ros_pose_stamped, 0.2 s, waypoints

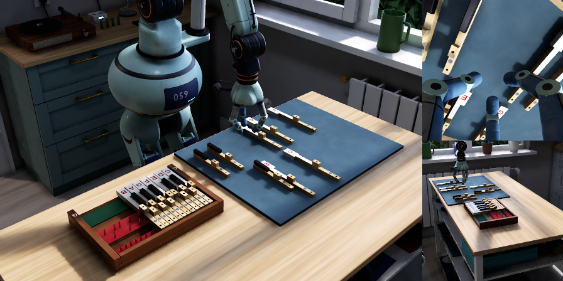R 422 -29 100, 0 2 -100, 1 100 2, 34, tips 0 -25 147, 21 13 146, -22 12 147. Base. Camera 1322 -957 837, -64 56 -52, 66 75 -1
pose: {position: {x: 0.4219, y: -0.0294, z: 0.1003}, orientation: {x: -0.005, y: -1.000, z: -0.009, w: 0.002}}
gripper: {position: 0.0336}
thumb: {thumb_x: 0.0000, thumb_y: -0.0247, thumb_z: 0.1468}
index: {index_x: 0.0215, index_y: 0.0126, index_z: 0.1465}
middle: {middle_x: -0.0216, middle_y: 0.0123, middle_z: 0.1466}
base: {forward: 0.0000, left: 0.0000, turn_left: 0.000}

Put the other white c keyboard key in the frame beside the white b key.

pose: {position: {x: 0.4142, y: 0.0237, z: 0.0998}, orientation: {x: -0.001, y: -1.000, z: -0.004, w: 0.003}}
gripper: {position: 0.0339}
thumb: {thumb_x: 0.0000, thumb_y: -0.0242, thumb_z: 0.1462}
index: {index_x: 0.0215, index_y: 0.0125, index_z: 0.1468}
middle: {middle_x: -0.0218, middle_y: 0.0126, middle_z: 0.1468}
